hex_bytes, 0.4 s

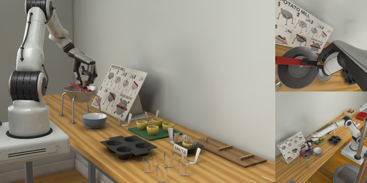R -283 359 1981, 0 100 -1, 99 0 14, 15, tips 21 46 177, 33 81 178, 8 84 178, -14 57 89, -30 56 80. Base. Camera 576, 0 20 98, 100 -2 0

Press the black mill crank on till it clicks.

80E81E8067F9807795FF37FF80D80480080080080080080080280C7CE7FF8067DD800800800
